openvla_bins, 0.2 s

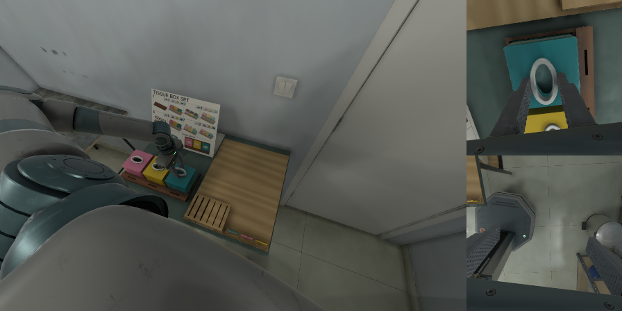R 436 158 239, 0 59 81, 86 42 -30, 128. L -259 73 842, 0 59 81, -34 76 -55, 39. Base. Camera 837, 0 -59 -81

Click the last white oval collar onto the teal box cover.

128 128 128 128 128 128 255 128 128 128 128 129 129 56 128 128 128
